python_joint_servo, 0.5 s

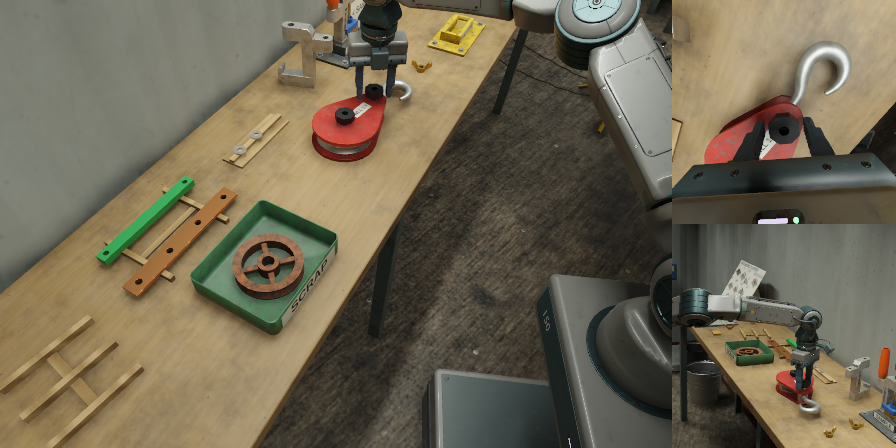R joints 75 67 61 58 -55 81 -128, 476 -524 69, -1 -1 -100, -98 -19 2, 50. Torso joints 465. Camera 465 313 639, 7 -63 -77, -99 -12 1
arm.servo_j([1.314, 1.161, 1.057, 1.006, -0.959, 1.411, -2.229])
arm.gripper.move(0.050)
torso.move(0.465)

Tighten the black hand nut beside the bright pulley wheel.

arm.servo_j([1.318, 1.159, 1.058, 1.012, -0.959, 1.405, -2.238])
arm.gripper.move(0.015)
